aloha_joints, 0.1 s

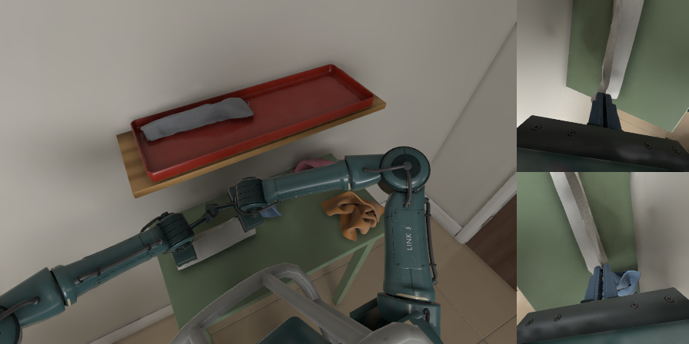R joints 125 30 -118 108 -87 66 -16, 497 -111 131, 40 0 -92, 92 1 40, 4. L joints 124 23 -116 107 93 -66 -8, 486 62 126, 40 0 -92, -92 -1 -40, 3. Torso joints 250. Base. Camera 53 44 836, 60 -29 -75, -44 -90 -1
[2.163, 0.393, -2.026, 1.862, 1.630, -1.155, -0.148, 0.03, 2.181, 0.529, -2.060, 1.885, -1.516, 1.153, -0.279, 0.04, 0.250, 0.000, 0.000, 0.000]

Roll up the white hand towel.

[2.165, 0.390, -2.030, 1.861, 1.624, -1.156, -0.148, 0.03, 2.180, 0.531, -2.061, 1.887, -1.528, 1.148, -0.280, 0.04, 0.250, 0.000, 0.000, 0.000]
